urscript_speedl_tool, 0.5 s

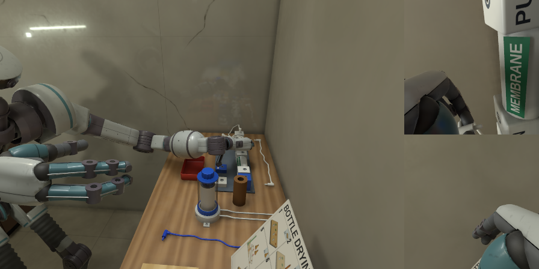R -184 214 348, 63 21 75, 76 -1 -65, 119, tips 21 -14 152, 30 130 154, 6 130 155. L 217 605 1134, 18 35 92, -98 12 15, 0, tips 22 -43 133, 27 -71 136, 9 -56 78. Base. Camera 724, 0 44 90, 100 1 0

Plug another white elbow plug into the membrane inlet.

speedl(in_tool([0.000, 0.000, 0.000, 0.00, 0.00, 0.00]), a=5) # right
rq_move(0) # right
set_thumb([0.000, 0.000, 0.000]) # right
set_index([0.000, 0.000, 0.000]) # right
set_middle([0.000, 0.000, 0.000]) # right
speedl(in_tool([0.035, -0.006, 0.014, 0.03, 0.04, -0.10]), a=5) # left
rq_move(255) # left
set_thumb([0.000, 0.000, 0.000]) # left
set_index([0.000, 0.000, 0.000]) # left
set_middle([0.000, 0.000, 0.000]) # left
set_base([0.000, 0.000, 0.000])
